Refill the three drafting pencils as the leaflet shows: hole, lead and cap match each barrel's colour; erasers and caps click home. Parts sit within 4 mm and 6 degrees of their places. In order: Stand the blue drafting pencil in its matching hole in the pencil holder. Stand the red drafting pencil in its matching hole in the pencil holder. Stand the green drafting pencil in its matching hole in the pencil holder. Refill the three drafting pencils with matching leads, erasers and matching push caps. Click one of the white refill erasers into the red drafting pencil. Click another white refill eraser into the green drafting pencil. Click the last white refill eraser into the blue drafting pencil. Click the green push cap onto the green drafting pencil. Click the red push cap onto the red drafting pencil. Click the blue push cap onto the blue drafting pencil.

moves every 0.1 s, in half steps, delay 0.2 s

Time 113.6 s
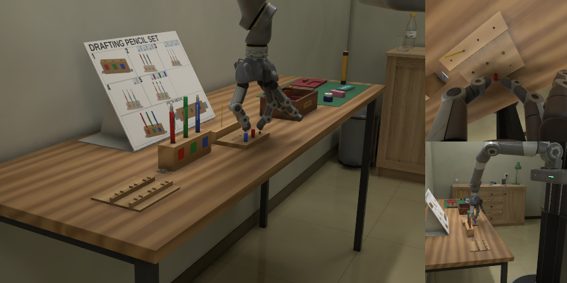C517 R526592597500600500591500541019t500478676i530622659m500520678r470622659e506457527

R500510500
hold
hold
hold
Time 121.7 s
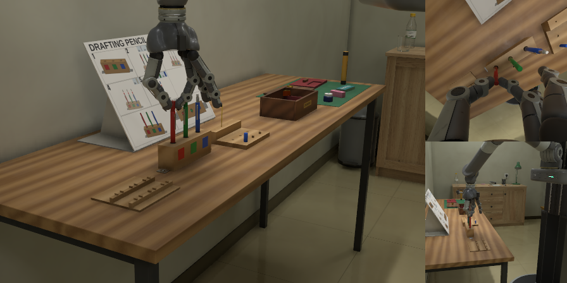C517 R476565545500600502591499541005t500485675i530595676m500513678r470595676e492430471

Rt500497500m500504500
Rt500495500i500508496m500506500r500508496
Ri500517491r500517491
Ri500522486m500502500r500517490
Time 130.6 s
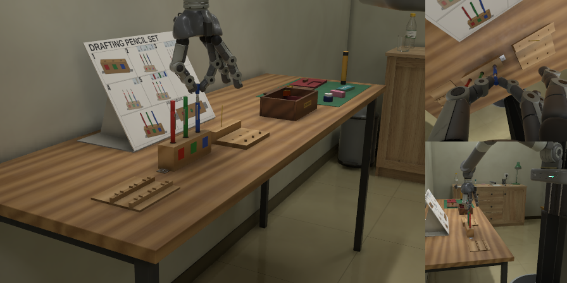C517 R489561569502600504588496547004t500485675i530595676m500512678r470595676e493433488

R500512500
R500512500
R502514500
R502512500
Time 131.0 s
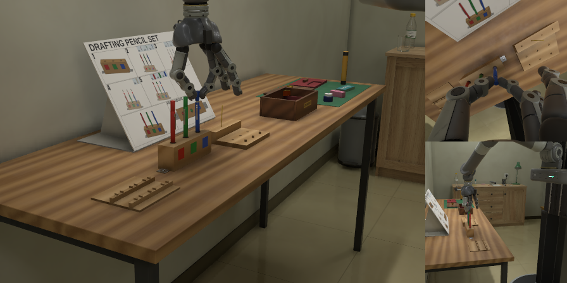C517 R489565569502600504588496547004t500485675i530595676m500512678r470595676e493435489

R502512500
R500508500
R500504500
R500496500
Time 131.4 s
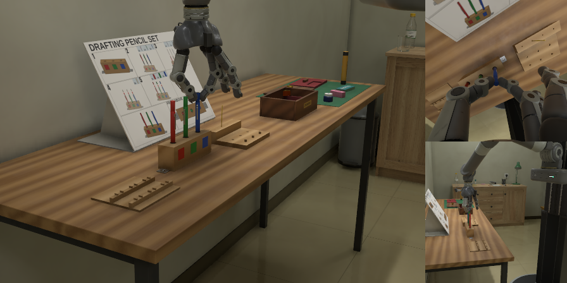C517 R489566569502600505588496547004t500485675i530595676m500512678r470595676e493435489

R502488500
R502488500
R500490500
hold
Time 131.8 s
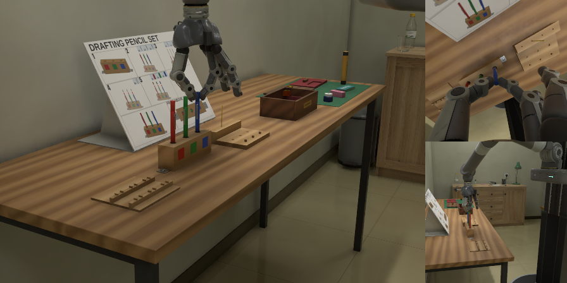C517 R489564569502600505588496547004t500485675i530595676m500513678r470595676e493434488

hold
hold
R500502498
R500508498
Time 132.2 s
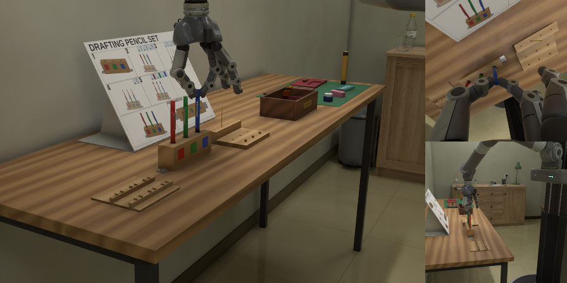C517 R489563569502600505588496547004t500485675i530595676m500513678r470595676e493434488

R500510498
R502508498
hold
R500502500
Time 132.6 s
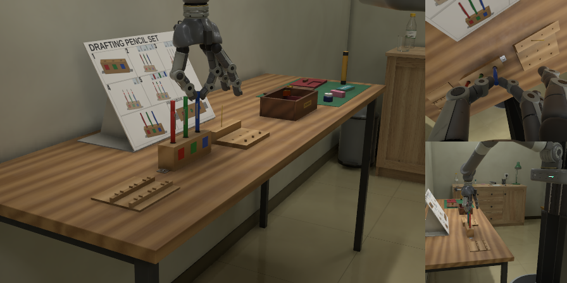C517 R489565569502600504588496547004t500485675i530595676m500513678r470595676e493435488

hold
hold
hold
Rt500510496m500483492
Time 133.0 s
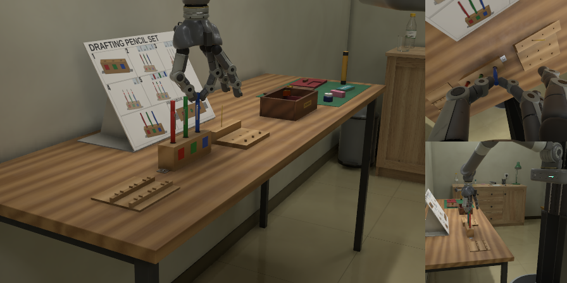C517 R489565569502600505588496547004t500485675i530595676m500512678r470595676e493435488

Rt500503499m500494498
Rt500499500m500501500
Rt500498500m500502500
Rt500497500m500503500
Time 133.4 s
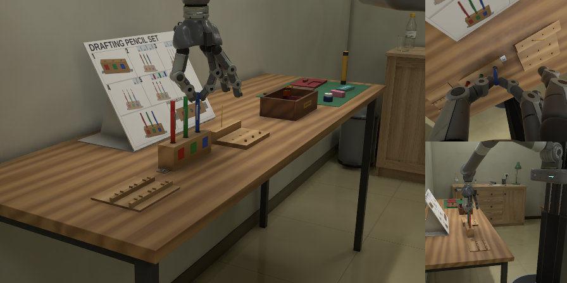C517 R489565569502600505588496547006t500484676i530595676m500514678r470595676e493435488

Rt500496500m500504500
Rt500488500i500514493m500512500r500514493
Rt500486500i500517491m500514500r500520489
Ri500517490r500522486
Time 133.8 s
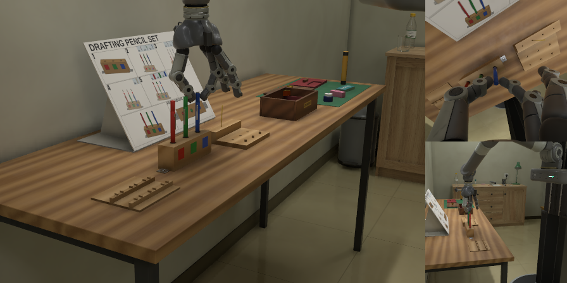C517 R489565569502600504588496547017t500479676i530598675m500519678r470598675e493435489

Ri500516489r500515489
Ri500513490r500510492
Ri500509493r500506495
Ri500505496r500504497
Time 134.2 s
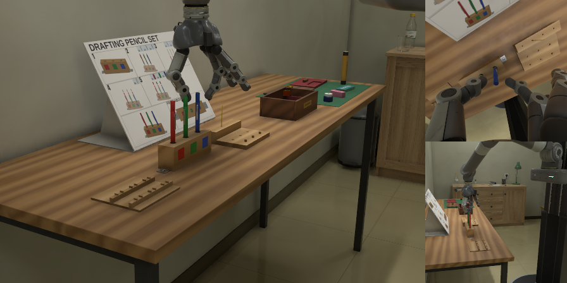C517 R489565569502600504588496547039t500468676i530620661m500530678r470620660e493435489

R500496500
R500488500r500501499
R500470498
R497450495498500500500
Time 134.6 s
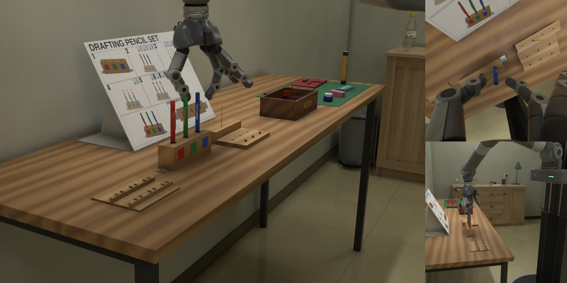C517 R489563569502600505588496547039t500468676i530625657m500530678r470624658e493434488

R487432476497500503500r500503497
R476422456495500503500
R471416451494500501500
R472418457494500501500e519452455
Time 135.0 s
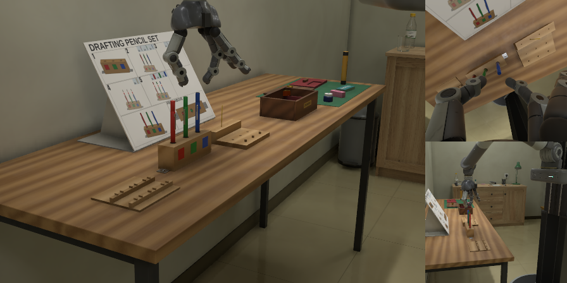C517 R486550564500600502588499547039t500468676i530625657m500530678r470622660e496423482

R484428475e518462468
R496444491e517468484
R500464500
R500482502
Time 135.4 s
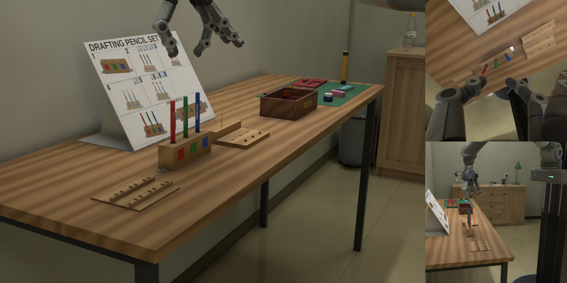C517 R482534557499600501588500547039t500468676i530625657m500530678r470622659e500413475

R498494500
hold
R500500500
hold
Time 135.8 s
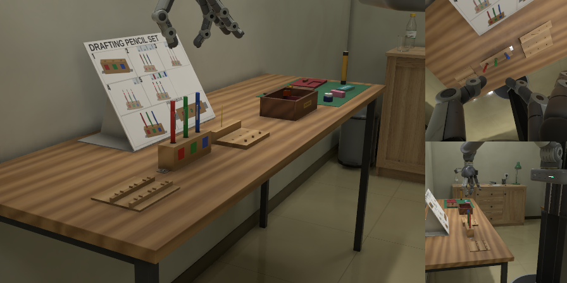C517 R482532557500600500588500547039t500468676i530625657m500530678r470622659e501412474

hold
hold
hold
hold
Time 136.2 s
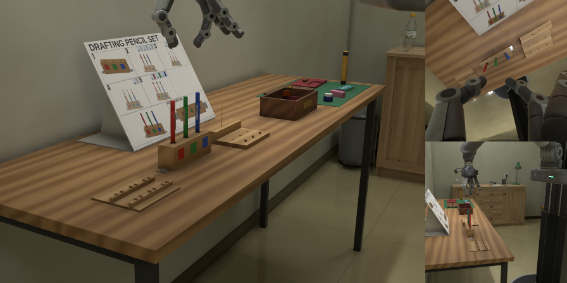C517 R482532557500600500588500547039t500468676i530625657m500530678r470622659e501412475

hold
hold
hold
hold
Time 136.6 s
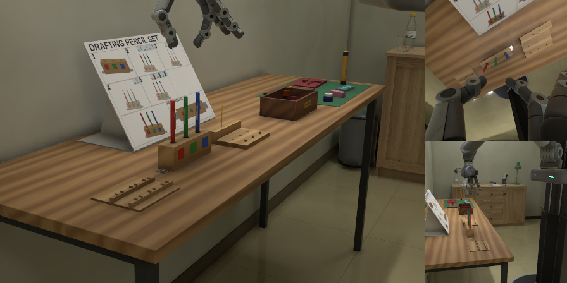C517 R482532557500600500588500547039t500468676i530625657m500530678r470622659e501412475

done
